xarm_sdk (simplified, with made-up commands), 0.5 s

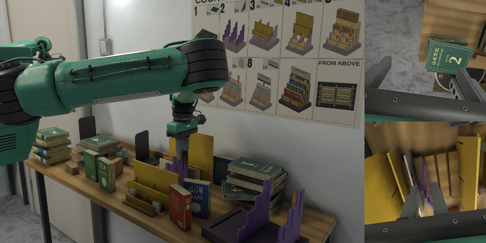R 557 -275 928, 0 1 -100, -100 -6 0, 20. L 442 490 1096, 1 0 -100, 0 -100 0, 110. Base. Camera -147 -945 1283, 70 67 -24, 69 -73 -1
right.set_servo_cartesian([557.3, -275.5, 928.0, 179.8, 0.8, -86.8])
right.set_gripper_position(154)
left.set_servo_cartesian([442.4, 490.5, 1095.9, 179.9, -0.5, 0.0])
left.set_gripper_position(850)
base.move(0.0, 0.0, 0.0)

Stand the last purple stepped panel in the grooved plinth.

right.set_servo_cartesian([557.3, -275.8, 922.6, 179.9, 0.4, -86.8])
right.set_gripper_position(0)
left.set_servo_cartesian([442.2, 490.3, 1096.0, 180.0, -0.5, 0.0])
base.move(0.1, -0.1, 0.0)
